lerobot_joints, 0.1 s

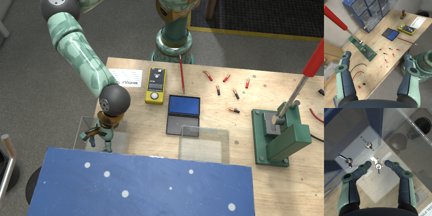R joints 57 90 -69 90 -121 75 3, 308 -552 149, 5 -50 -87, -100 -9 0, 21, tips 0 -16 96, 0 16 97. L joints 58 51 -20 124 -73 82 -127, 333 98 374, 20 -80 -56, -92 3 -38, 83, tips 0 50 96, 0 -49 97. Torso joints 499. Camera 557 -563 775, -33 31 -89, 64 77 3
{"right_j1.pos": 56.7, "right_j2.pos": 89.9, "right_j3.pos": -68.5, "right_j4.pos": 90.0, "right_j5.pos": -121.1, "right_j6.pos": 75.5, "right_j7.pos": 2.6, "right_grip.pos": 25, "right_thumb_x.pos": 0.0, "right_thumb_y.pos": -16.2, "right_thumb_z.pos": 96.2, "right_index_x.pos": 0.0, "right_index_y.pos": 15.8, "right_index_z.pos": 96.8, "left_j1.pos": 58.1, "left_j2.pos": 51.4, "left_j3.pos": -19.5, "left_j4.pos": 123.5, "left_j5.pos": -72.8, "left_j6.pos": 81.6, "left_j7.pos": -127.3, "left_grip.pos": 100, "left_thumb_x.pos": 0.0, "left_thumb_y.pos": 49.7, "left_thumb_z.pos": 96.4, "left_index_x.pos": 0.0, "left_index_y.pos": -49.4, "left_index_z.pos": 96.7, "t1.pos": 499.2}

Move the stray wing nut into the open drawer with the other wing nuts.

{"right_j1.pos": 58.7, "right_j2.pos": 91.2, "right_j3.pos": -66.0, "right_j4.pos": 92.5, "right_j5.pos": -120.2, "right_j6.pos": 80.0, "right_j7.pos": 1.3, "right_grip.pos": 26, "right_thumb_x.pos": 0.0, "right_thumb_y.pos": -16.3, "right_thumb_z.pos": 96.2, "right_index_x.pos": 0.0, "right_index_y.pos": 15.9, "right_index_z.pos": 96.7, "left_j1.pos": 58.1, "left_j2.pos": 51.4, "left_j3.pos": -19.5, "left_j4.pos": 123.5, "left_j5.pos": -72.8, "left_j6.pos": 81.6, "left_j7.pos": -127.3, "left_grip.pos": 100, "left_thumb_x.pos": 0.0, "left_thumb_y.pos": 49.7, "left_thumb_z.pos": 96.4, "left_index_x.pos": 0.0, "left_index_y.pos": -49.4, "left_index_z.pos": 96.7, "t1.pos": 499.2}
